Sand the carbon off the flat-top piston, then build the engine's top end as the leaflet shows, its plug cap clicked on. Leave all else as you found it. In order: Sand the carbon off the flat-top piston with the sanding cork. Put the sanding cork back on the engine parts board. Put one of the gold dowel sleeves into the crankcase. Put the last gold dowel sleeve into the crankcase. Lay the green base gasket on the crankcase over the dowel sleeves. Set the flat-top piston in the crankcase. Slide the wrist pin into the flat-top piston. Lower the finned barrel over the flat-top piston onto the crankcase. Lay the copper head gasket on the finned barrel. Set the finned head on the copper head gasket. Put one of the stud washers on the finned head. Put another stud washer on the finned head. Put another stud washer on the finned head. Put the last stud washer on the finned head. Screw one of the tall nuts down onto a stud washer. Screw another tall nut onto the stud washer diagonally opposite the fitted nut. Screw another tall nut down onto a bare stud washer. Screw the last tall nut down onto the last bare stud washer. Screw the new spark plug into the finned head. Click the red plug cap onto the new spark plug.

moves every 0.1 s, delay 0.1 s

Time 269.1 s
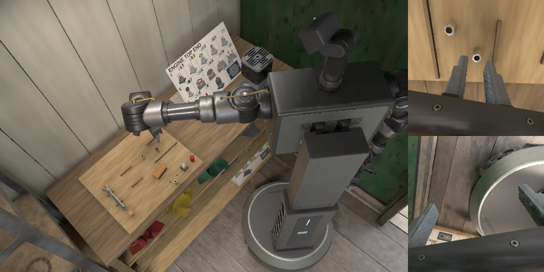C557 R662949454500600500480500402110e683820467 L413852479500600500443500582023e422741435

L500518502500504500500
L501519501
L501516501
L500511500e502506507
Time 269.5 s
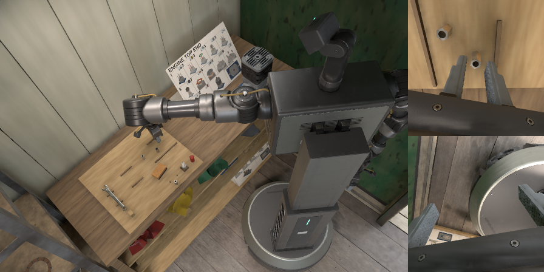C557 R662949454500600500480500402110e683820467 L413859480500600500447500585026e422742441

L500505500e501504501
Le500502498
hold
hold
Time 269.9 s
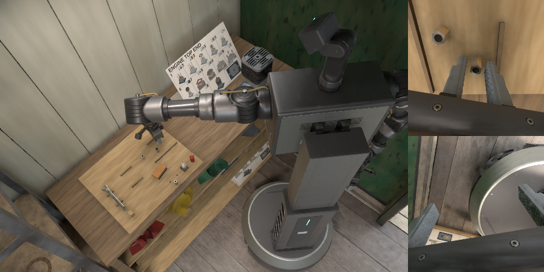C557 R662949454500600500480500402110e683820467 L413861480500600500447500585026e422743442

L500500500500500500483
hold
hold
hold
